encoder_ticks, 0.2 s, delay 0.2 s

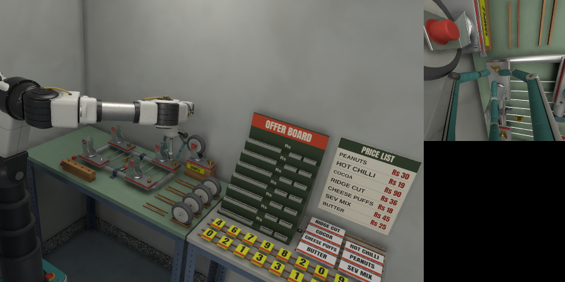R joints 89 47 -107 72 -91 61 61, 665 -300 90, 21 0 -98, -80 57 -17, 24, tips 0 -18 199, 15 9 199, -17 9 200. Torso joints 421. Base. Camera -636 -1120 981, 81 39 -45, 49 -86 13
3059,2584,826,2863,1012,2743,2746,24,0,-18,199,15,9,199,-17,9,200,421,0,0,2048

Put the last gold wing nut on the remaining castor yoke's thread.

3082,2593,832,2879,1016,2769,2748,24,0,-17,199,15,9,199,-16,10,200,421,0,0,2048
